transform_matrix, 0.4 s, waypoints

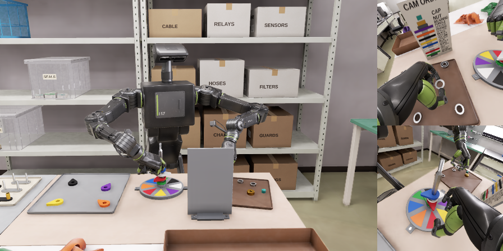R 491 -164 100, -38 -1 -93, -3 100 0, 31, tips 16 15 108, 16 78 108, 6 43 74, -10 41 65, -22 39 58. L 500 133 90, -9 -36 -93, -97 25 0, 13, tips 18 -27 107, 18 -65 108, 6 -45 63, -10 -43 56, -22 -42 51. Base. Camera 1701 -311 642, -93 24 -26, 25 97 0
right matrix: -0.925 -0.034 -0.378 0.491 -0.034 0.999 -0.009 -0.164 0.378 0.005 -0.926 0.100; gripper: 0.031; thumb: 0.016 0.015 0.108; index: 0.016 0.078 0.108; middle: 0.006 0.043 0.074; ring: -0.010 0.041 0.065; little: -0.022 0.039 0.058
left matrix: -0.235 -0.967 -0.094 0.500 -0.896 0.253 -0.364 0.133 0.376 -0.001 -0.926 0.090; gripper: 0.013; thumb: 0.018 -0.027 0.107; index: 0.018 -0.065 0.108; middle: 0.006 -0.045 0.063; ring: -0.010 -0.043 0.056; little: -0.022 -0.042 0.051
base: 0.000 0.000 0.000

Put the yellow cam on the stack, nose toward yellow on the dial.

right matrix: -0.853 0.389 -0.349 0.485 0.357 0.921 0.153 -0.274 0.381 0.006 -0.925 0.084; little: -0.021 0.039 0.059
left matrix: -0.275 -0.955 -0.112 0.487 -0.885 0.297 -0.358 0.067 0.376 0.000 -0.927 0.139; gripper: 0.000; thumb: 0.017 -0.035 0.103; index: 0.019 -0.056 0.104; middle: 0.006 -0.045 0.062; little: -0.021 -0.041 0.051
